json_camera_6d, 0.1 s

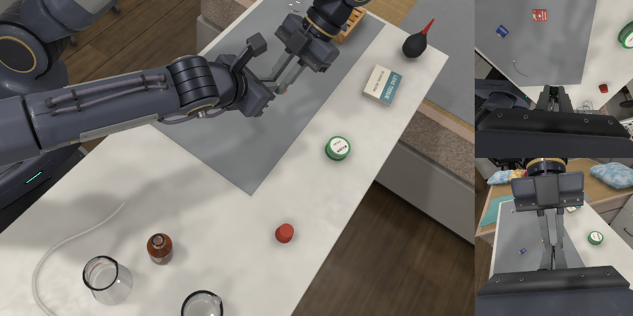R 60 -139 736, 56 -16 81, 63 72 -29, 4. L 77 -146 759, -53 68 52, 63 72 -29, 17. Camera 1517, 10 -46 -88
{"right": {"position": [0.060, -0.139, 0.736], "rotation": [0.536, -0.676, -0.506, 0.629, 0.719, -0.295], "gripper": 0.004}, "left": {"position": [0.077, -0.146, 0.759], "rotation": [0.567, -0.173, 0.805, 0.634, 0.716, -0.292], "gripper": 0.017}}

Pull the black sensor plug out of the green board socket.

{"right": {"position": [0.057, -0.139, 0.732], "rotation": [0.535, -0.676, -0.507, 0.629, 0.719, -0.294], "gripper": 0.000}, "left": {"position": [0.078, -0.146, 0.759], "rotation": [0.567, -0.173, 0.805, 0.633, 0.716, -0.292], "gripper": 0.000}}
